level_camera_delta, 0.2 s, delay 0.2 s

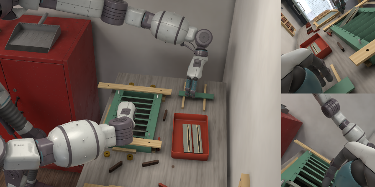R -61 1067 1144, 8 89 46, 15 -46 87, 1, tips 21 33 154, 30 55 146, 6 54 141. L 238 1124 1421, -3 100 -5, 23 6 97, 40, tips 21 -28 153, 34 -89 154, 9 -88 155. Base. Camera 1167, 0 63 78, 100 1 0

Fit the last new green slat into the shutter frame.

R500501500500500500499t500501500i500499500m500500500 L509490469525495493504t500502500i500499500m500497500
